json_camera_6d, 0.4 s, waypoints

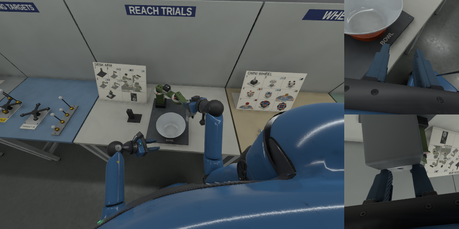R 94 -67 733, -38 -19 91, -87 40 -28, 34. L -96 177 732, 75 7 65, 39 75 -53, 40. Base. Camera 811, 0 -58 -81
{"right": {"position": [0.094, -0.067, 0.733], "rotation": [0.309, 0.898, 0.314, -0.873, 0.399, -0.281], "gripper": 0.034}, "left": {"position": [-0.096, 0.177, 0.732], "rotation": [0.527, -0.657, -0.540, 0.394, 0.751, -0.529], "gripper": 0.040}, "base": [0.000, 0.000, 0.000]}

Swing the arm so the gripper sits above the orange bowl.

{"right": {"position": [0.056, -0.056, 0.726], "rotation": [0.091, 0.960, 0.263, -0.990, 0.116, -0.080], "gripper": 0.000}, "left": {"position": [-0.096, 0.177, 0.732], "rotation": [0.526, -0.657, -0.540, 0.395, 0.751, -0.530], "gripper": 0.040}, "base": [0.000, 0.000, 0.000]}
